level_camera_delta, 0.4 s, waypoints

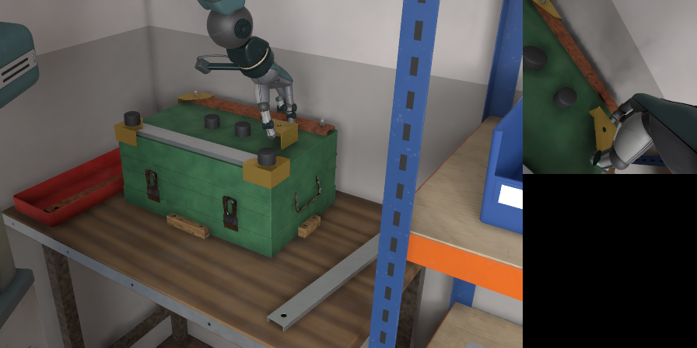R 35 425 1024, 18 97 -16, 55 3 83, 37, tips 15 10 124, 15 82 126, 6 44 66. Base. Camera 634, 0 46 89, 100 1 0

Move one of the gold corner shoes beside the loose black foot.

R500504500501502500486t500505500i500495500m500500500 B500500500
